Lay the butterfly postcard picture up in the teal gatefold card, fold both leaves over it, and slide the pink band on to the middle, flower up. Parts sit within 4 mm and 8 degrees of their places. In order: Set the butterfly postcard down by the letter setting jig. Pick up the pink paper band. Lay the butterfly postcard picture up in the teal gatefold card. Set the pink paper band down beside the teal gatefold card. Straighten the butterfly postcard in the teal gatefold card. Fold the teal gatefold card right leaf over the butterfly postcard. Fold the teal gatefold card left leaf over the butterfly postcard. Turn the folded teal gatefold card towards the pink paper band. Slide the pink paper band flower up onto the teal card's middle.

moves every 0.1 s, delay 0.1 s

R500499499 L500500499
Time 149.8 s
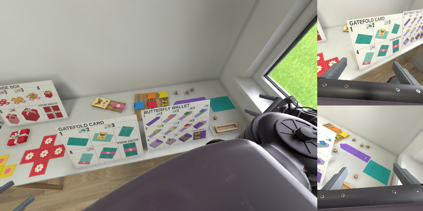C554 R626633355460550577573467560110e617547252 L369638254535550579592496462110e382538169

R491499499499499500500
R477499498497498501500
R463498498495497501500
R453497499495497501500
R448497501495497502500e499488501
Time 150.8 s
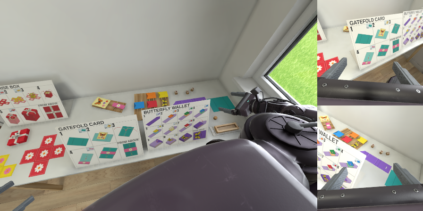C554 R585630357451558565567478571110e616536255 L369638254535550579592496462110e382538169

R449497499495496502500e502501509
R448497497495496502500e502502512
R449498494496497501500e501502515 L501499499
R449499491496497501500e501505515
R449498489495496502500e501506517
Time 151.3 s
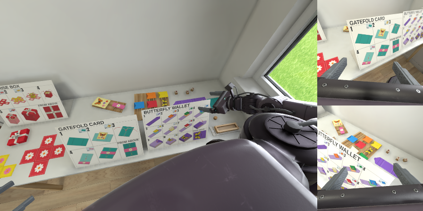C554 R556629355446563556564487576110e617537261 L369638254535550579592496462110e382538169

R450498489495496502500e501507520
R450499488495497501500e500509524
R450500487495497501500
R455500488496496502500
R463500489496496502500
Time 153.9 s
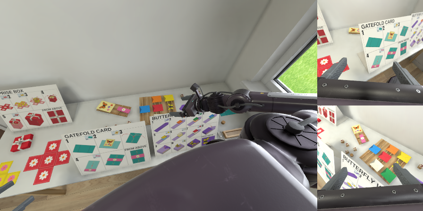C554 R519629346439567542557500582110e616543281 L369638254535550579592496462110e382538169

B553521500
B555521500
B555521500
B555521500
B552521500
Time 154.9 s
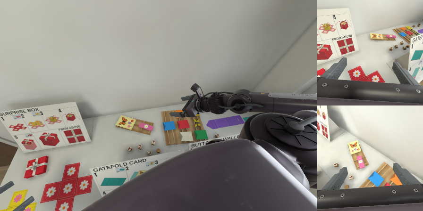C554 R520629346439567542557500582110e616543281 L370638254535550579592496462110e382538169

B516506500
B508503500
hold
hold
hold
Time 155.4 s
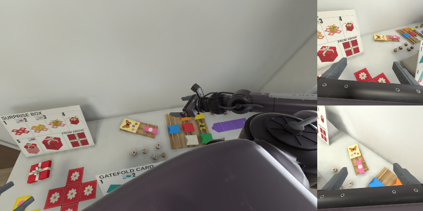C554 R520629345439567542557500582110e617543279 L370638253535550579592496462110e383537168

hold
hold
hold
hold
hold
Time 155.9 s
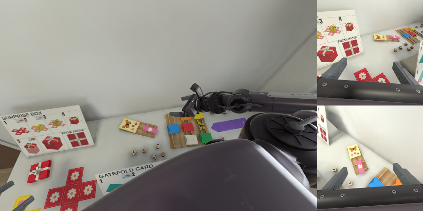C554 R520629346439567542557500582110e617543281 L369638254535550579592496462110e383538169

R500500500
R493502510500498500500
R484505521500497500500
R472512524500496500500
R462518520500496500500
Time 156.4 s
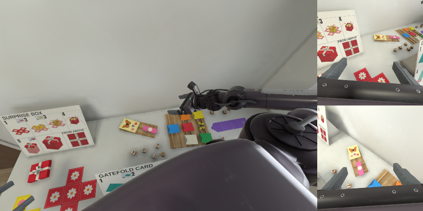C554 R516630351438567540555500584110e614545288 L369638254535550579592496462110e382538169

R457521513500497500500
R456522507500497500500
R457523504500496500500 L501499498
R457524502500496499500
R457526500501496499500e459519536
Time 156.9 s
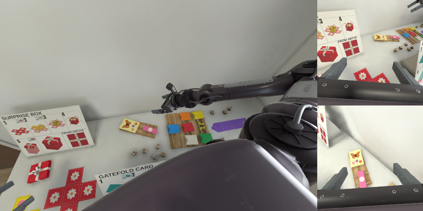C554 R493642358435567535548501588110e599554314 L369638254535550579592496462110e383538168

R458527500501497500500e457517532
R459528500500497500500e457519526
R460530498500496500500
R461531497500496500500
R463532497500496500500
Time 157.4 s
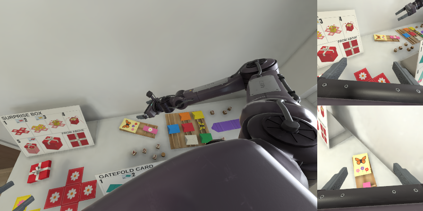C554 R469658358433568531542500591110e577565330 L369638254535550579592496462110e383538168

R465534496500496500500
R467536496500497500500
R471540496500497500500
R477542496500496500500
R485539497500496500500
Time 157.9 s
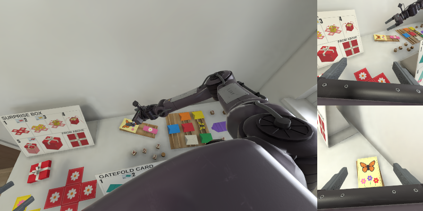C554 R449678356431568526535500594110e553580332 L369638254535550579592496462110e383538168

R494532498500497500500
R500518499500498500500
hold
R502499500
hold
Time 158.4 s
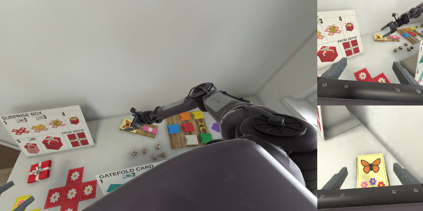C554 R444692355430568522530500595110e543589327 L370638254535550579592496462110e383537168

hold
hold
R501512500
R501523501501500500500
R501524500
R501517500
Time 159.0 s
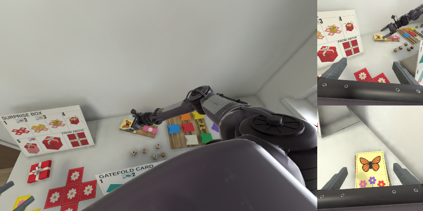C554 R444697355430568522530500595110e540592325 L370638254535550579592496462110e383538169

R502512500500500500500
R502509499
hold
hold
hold
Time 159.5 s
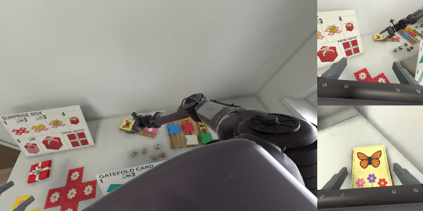C554 R444704355430568522530500595110e536597321 L370638254535550579592496462110e383538169

hold
hold
hold
hold
R502499500500500500479
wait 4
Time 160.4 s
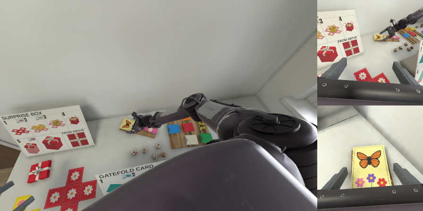C554 R444704356431568522530500595103e536597321 L370638254535550579592496462110e383538169

hold
hold
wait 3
R501494499
R501488499
R501480500
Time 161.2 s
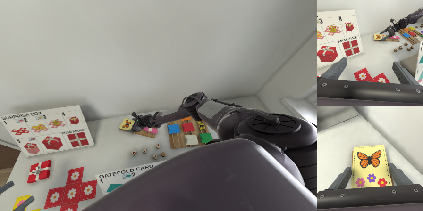C554 R444702355430568522530500595089e537596322 L370638254535550579592496462110e383538169

R501474500
R501469500501501502500e513481514
R502467500501502503500
R503461500501503504500
R503454499501503504500
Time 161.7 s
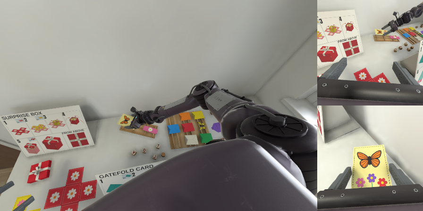C554 R445687356429566525532499595089e545587328 L370638254535550579592496462110e383538168

R504451498502503504500
R506451497502503504500
R508452496501502504500
R508452496501502504500
R509452495502503504500
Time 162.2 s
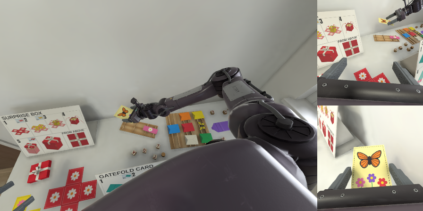C554 R447661354426560530538499593089e560575333 L369638254535550579592496462110e383538169

R511453494502503503500e523478500
R512454494501503503500
R513454494501503504500
R515454492501503504500
R516454491501502504500
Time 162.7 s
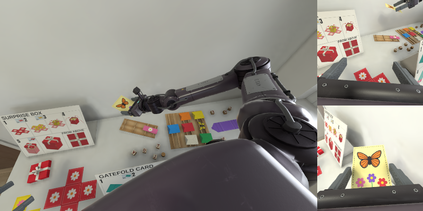C554 R453635351425555537543499590089e574564331 L369638254535550579592496462110e383538168

R519456490502502504500
R521459489502503504500
R522469488501503504500
R521479488501503503500
R513490493501502502500
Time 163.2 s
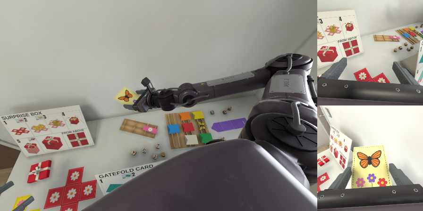C554 R464614345423548542548500588089e590556323 L369638254535550579592496462110e383538169

R505497498
hold
hold
hold
hold
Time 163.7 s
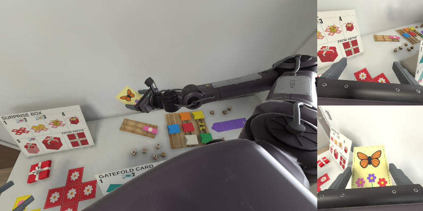C554 R466612344423547543549500587089e593556320 L369638254535550579592496462110e383538169

hold
R502500498
hold
hold
hold
B500500498
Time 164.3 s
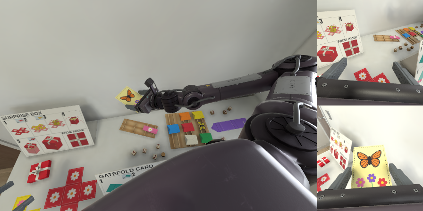C554 R466613344423547543549500587089e593556320 L369638254535550579592496462110e383538169

B500501490
B500503480
B499504469
B499505459
B500507450
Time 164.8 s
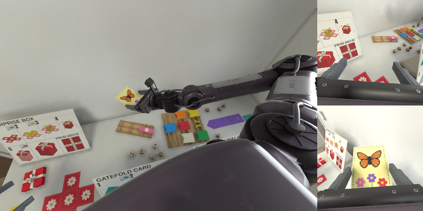C554 R466613344423547543549500587089e592556322 L369638254535550579592496462110e384538167

B500508443
B499509436
B499509430
B500510425
B500510423
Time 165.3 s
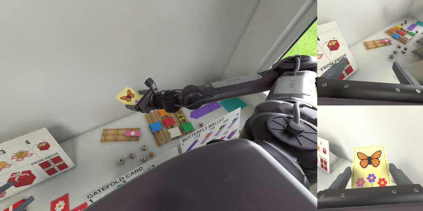C554 R466613344423547543549500587089e591556323 L369638254535550579592496462110e385538166

B499510422
B499510422
B499510423
B500510427
B500509431
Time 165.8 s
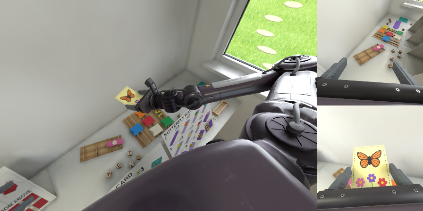C554 R466613344423547543549500587089e591556323 L369638254535550579592496462110e385538166

B499508437
B499507444
B500507453
B500505462
B499504472
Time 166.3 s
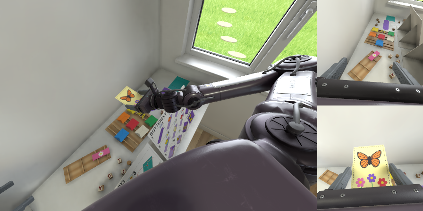C554 R466612344423547543549500587089e592556322 L369638254535550579592496462110e384538167

B499502482
B500501492
hold
hold
L506492506505503498460
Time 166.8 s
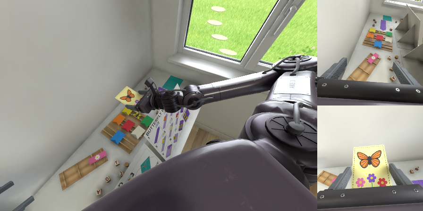C554 R466612344423547543549500587089e593556320 L369638254535550579592496462110e383538169

L512485513510507495500
L516478518511508494500
L517473520511508494500
L518472521512508494500
L518474521512507494500
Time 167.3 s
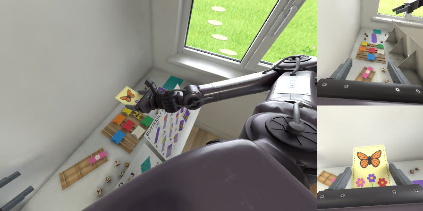C554 R466613344423547543549500587089e593556320 L376628262549532581586495450077e382542169

L520481523512507494500
L520490524512508494500
L517500521511508494500
L514508517510508496500
L512517515503507501500
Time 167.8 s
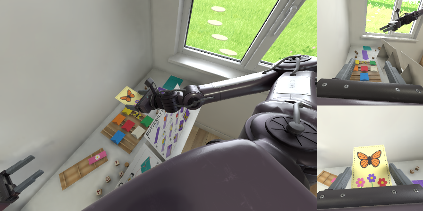C554 R466613344423547543549500587089e593556320 L384622274562510578579498438070e380555173

L512525514495505507500
L513534515491505511500
L514542516491506511500
L512546515491506511500
L510548514490506511500
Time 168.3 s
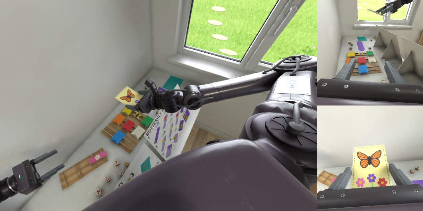C554 R466612344423547543549500587089e593556320 L391641284569524568570502428070e378566182

L509548513490505511500
L509548511491505512500
L508548509491506512500
L507548508490506511500
L505549507490505511500
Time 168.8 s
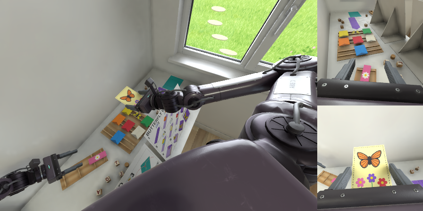C554 R466612344423547543549500587089e593556320 L395665290569547556562503421070e377575200

L504548506491505511500
L503542503491505511500
L501533500492505511500
L500518498495503507500
hold
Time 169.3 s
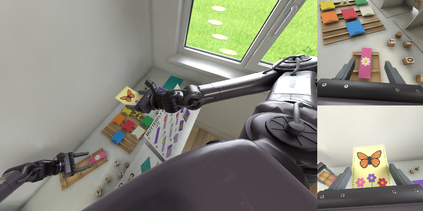C554 R466613343423547543549500587089e593555319 L397690292562569538552500415070e381583218

hold
L501499499
L502501501
L507510507e507506515
L513519514e513512524
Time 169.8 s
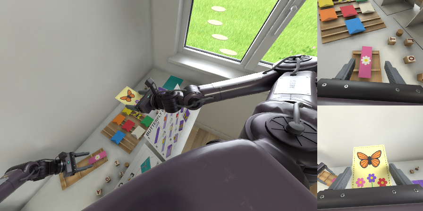C554 R466613344423547543549500587089e593556320 L397692293561570538552500415070e381583220

L513521516e517516525
L511519512
L506515505
L502510501
hold
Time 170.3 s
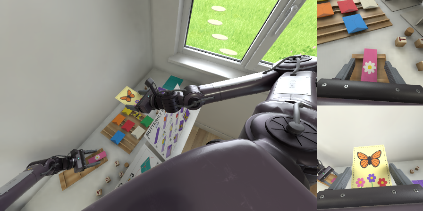C554 R466613343423547543549500587089e593555319 L402701299561570537552500415070e389590230

L500500499
hold
hold
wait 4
L501499498500500500464
hold
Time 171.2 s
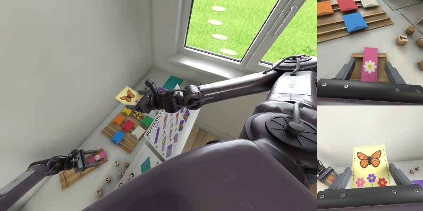C554 R466612343423547543549500587089e593556320 L402703299561570538552500415070e390591231

L501499499
hold
hold
hold
hold
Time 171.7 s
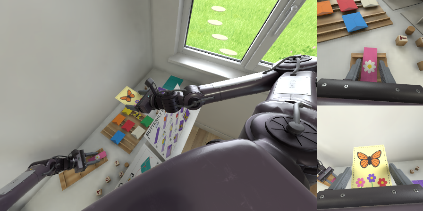C554 R466612343423547543549500587089e593556320 L402703299561570537552500415036e390591231

hold
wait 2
L500494499
L500488499
L500480499
L501474498500499500500
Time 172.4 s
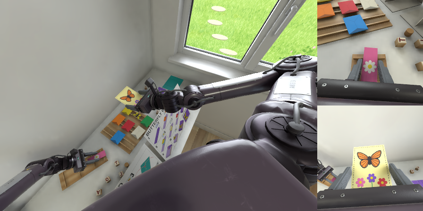C554 R466613343423547543549500587089e593555319 L402699299561570538552500415036e388589229

L500471500500492500500
L499471501501485499500
L498465503501483499500
L498459505501482500500
L498456506501482500500
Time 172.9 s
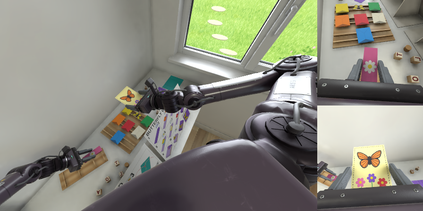C554 R466612343423547543549500587089e594556320 L401682301552569550570500428036e379580213

L498457507501482499500
L498457509501482499500
L498458509501482499500
L497458509501482499500
L497458510501482500500
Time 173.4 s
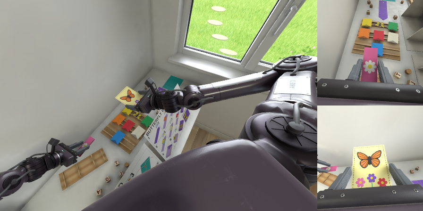C554 R466613344423547543549500587089e593556320 L399659305531568566590500457036e375570196

L497458512501482500500
L496459513500482500500
L496459516500482500500
L496462517501482500500
L496470518501482499500
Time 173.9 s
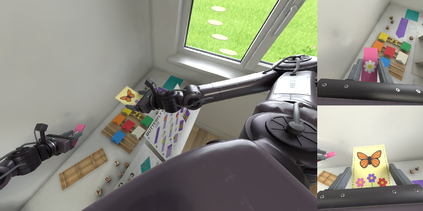C554 R466612344423547543549500587089e593556320 L397638312509568573599501487036e375564192

L496479517501483500500
L498488511501490500500
L500496503
L500499499500499500500
hold
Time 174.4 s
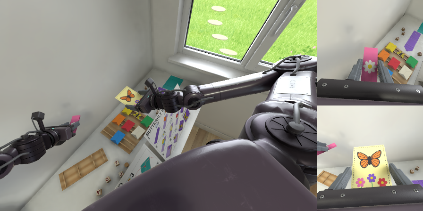C554 R466613344423547543549500587089e593556320 L395629319493567574599500510036e374565196

hold
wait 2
L501500499
L501501499
hold
hold
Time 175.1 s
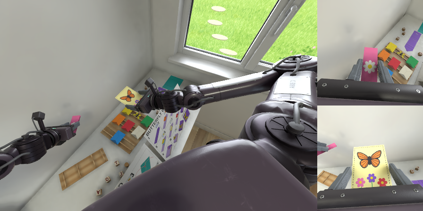C554 R466613344423547543549500587089e593556320 L395629319492567574599500510036e374565197

hold
B502497498
B506490494
B512479489
B519468484
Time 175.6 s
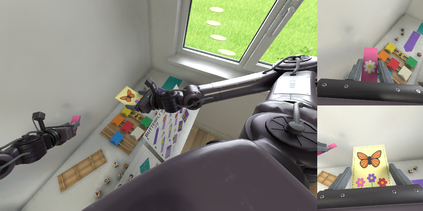C554 R466612344423547543549500587089e593556321 L396629320493567574599499510036e375565197

L505499505 B524458480
B527451476
B530447474
B531446473
B530447474
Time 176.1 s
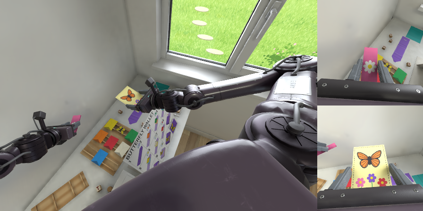C554 R466613344423547543549500587089e591555317 L395629319492567574599500510036e373565192

B527451476
B524457478
B520464482
B515474487
B509485493
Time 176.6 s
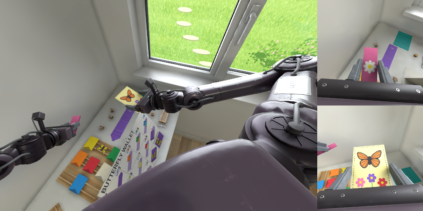C554 R466613343423547543549501587089e591555317 L395629318492567574599500510036e372565193

B504494497
B506493496
B514485491
B523474486
B530466481
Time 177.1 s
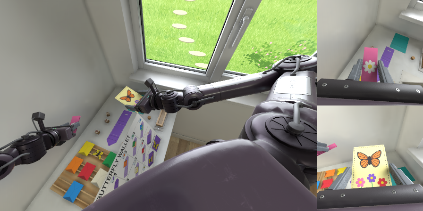C553 R466612345423547544549499587089e594556323 L396629320493566575599499510036e375565198

B536459477
B540454475
B541452475
B540453475
B537456476
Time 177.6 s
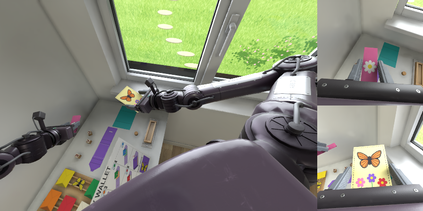C554 R466613343423547543549500587089e591555316 L395629319493567574599500510036e373565191

B534461478
B529467482
B522474486
B514483491
B506493496
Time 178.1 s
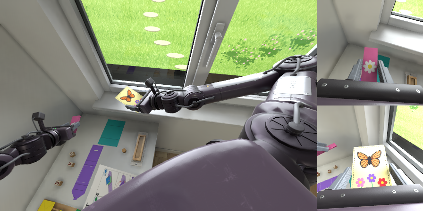C554 R466613343423547543549501587089e592555317 L395629318492567574599500510036e373565193

hold
hold
hold
hold
hold
